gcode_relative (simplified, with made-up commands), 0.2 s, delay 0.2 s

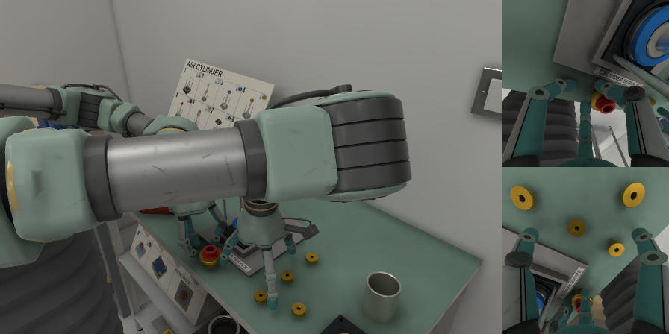R 454 -205 30, 0 -1 -100, -100 7 0, 142, tips 0 -82 147, 71 41 147, -71 41 147. L 415 -60 26, -3 -21 -98, 79 -60 11, 34, tips 0 25 147, 21 -12 147, -22 -13 147. Base. Camera 81 -571 566, 60 63 -50, 71 -70 -3

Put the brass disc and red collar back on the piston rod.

T1 G91 G1 X0.7 Y1.0 Z-0.1
T2 G91 G1 X1.2 Y-2.1 Z0.6 A0.0 B0.0 C0.0 S34.0
